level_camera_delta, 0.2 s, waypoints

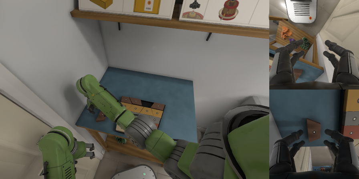R -208 659 347, 0 100 -1, 97 -1 -24, 58, tips 19 -37 146, 18 37 146, -18 37 146, -18 -37 146. L -251 660 106, 1 100 0, -96 0 -27, 58, tips 19 37 146, 18 -37 147, -18 -36 146, -18 37 147. Base. Camera 729, 0 79 62, 100 0 0

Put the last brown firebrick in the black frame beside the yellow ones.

R501510501501500501501t500500500i500500500m500500500r500500500 L500500500500500500501t500500500i500500500m500500500r500500500 B500500500
